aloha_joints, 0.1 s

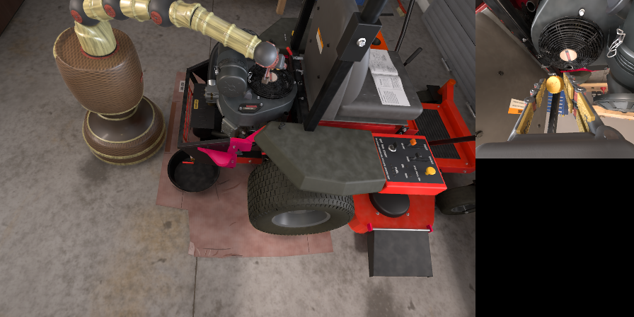R joints 27 64 1 31 47 82 -105, 890 -206 903, 38 62 -68, -91 37 -17, 41. Torso joints 18. Camera 613 -1182 1727, 10 51 -86, 99 -1 11
[0.467, 1.119, 0.021, 0.539, 0.827, 1.436, -1.833, 0.31, 0.018]

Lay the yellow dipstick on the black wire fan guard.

[0.477, 1.171, 0.028, 0.533, 0.904, 1.442, -1.751, 0.21, 0.018]
